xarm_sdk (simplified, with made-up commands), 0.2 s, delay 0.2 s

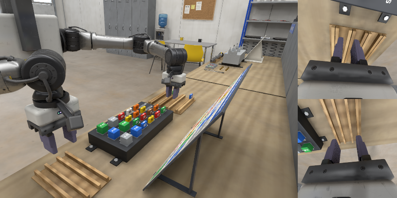R 564 -198 134, 0 0 -100, 0 -100 0, 40. L 601 331 88, 0 -1 -100, -100 0 0, 22. Base. Camera 928 -386 409, -49 77 -41, 84 55 3
right.set_servo_cartesian([564.3, -197.6, 134.0, -179.8, 0.2, 0.0])
right.set_gripper_position(359)
left.set_servo_cartesian([601.4, 330.6, 87.6, 179.8, -0.3, -89.7])
left.set_gripper_position(196)
base.move(0.0, 0.0, 0.0)

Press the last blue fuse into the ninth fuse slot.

right.set_servo_cartesian([564.5, -197.6, 134.4, -179.8, 0.2, 0.0])
left.set_servo_cartesian([621.9, 424.3, 87.4, 180.0, 0.2, -89.7])
base.move(-0.1, 0.0, 0.0)
